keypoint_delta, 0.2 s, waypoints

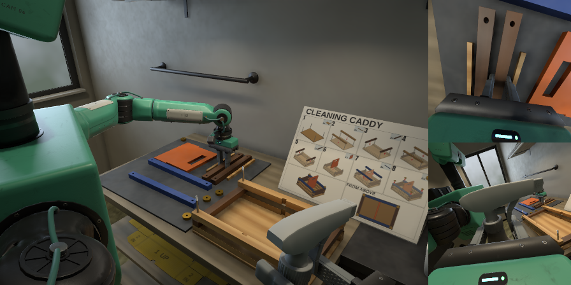R 69 272 257, -58 1 81, 80 17 57, 51. L 12 561 1038, 0 100 0, -78 0 63, 23. Base. Camera 585, -2 41 91, 100 5 0

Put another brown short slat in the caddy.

R500499500504501503496500497 L499500501519500485483500514 B500500500
